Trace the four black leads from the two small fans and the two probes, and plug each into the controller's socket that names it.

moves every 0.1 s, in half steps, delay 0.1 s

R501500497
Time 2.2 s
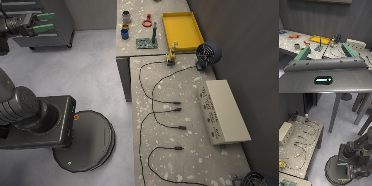C564 R402593384594507533534479408110e364512321

B501497500
B502490500
R503498497 B504480500
B506469500
B508459500
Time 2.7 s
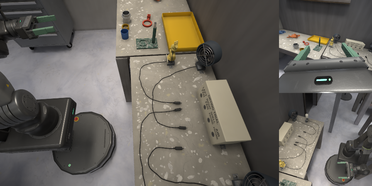C564 R404593377594507533534479408110e366512313

B510451499
B512445499
B513440499
B513436500
B513433500
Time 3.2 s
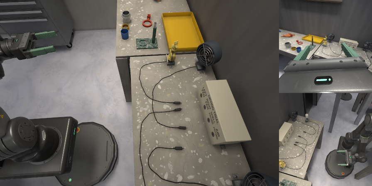C564 R411593350594507533533479408110e372512290

B514433500
B514434499
B513437499
B512441499
B511447500
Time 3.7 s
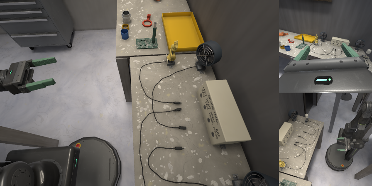C564 R422593312594507533533479408110e383512249

B509455500
B507463500
B506472500
B504482500
B502492500
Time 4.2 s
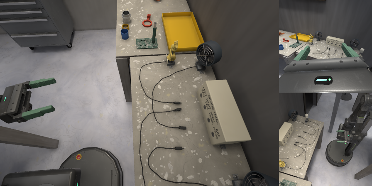C564 R427593294594507533533479408110e388512233

hold
hold
hold
hold
hold
R523510497501502502460
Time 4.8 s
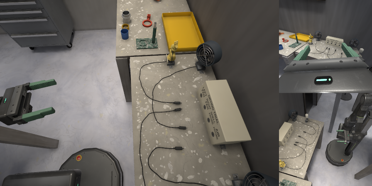C564 R427593294594507533533479408110e388512231

R546522495502502504460
R567534492501504506460
R579540491501506508500
R589546489502508510460
R594548489503510512460
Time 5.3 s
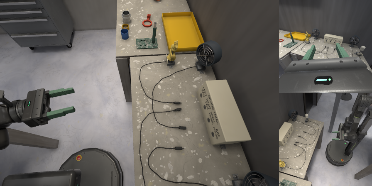C564 R444603292595512528530482406051e395514238

R595550488504510514500
R595550488504510514500
R595550488503512516500
R595550488503512516500
R595552486505512515500
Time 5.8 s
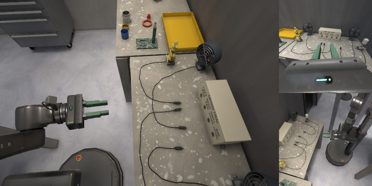C564 R468615290595523519523488403030e408517245

R594552489505514515500
R594550489503514516500
R593550487504512518500
R591552488505512517500
R591552488505514515500
